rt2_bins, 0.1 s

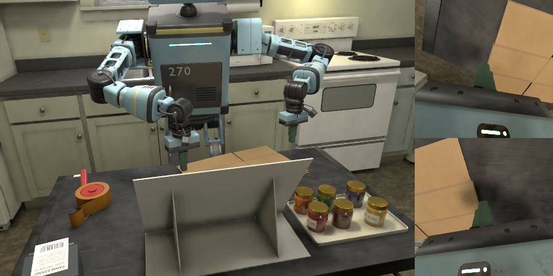R 491 -52 835, 0 0 -100, 38 -92 0, 0. L 310 393 837, 0 0 -100, 39 -92 0, 0. Base. Camera 1488 -23 1362, -92 5 -39, 7 100 -3

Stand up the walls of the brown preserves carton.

0 128 129 113 128 128 126 254 129 127 113 128 128 128 254 128 128 128
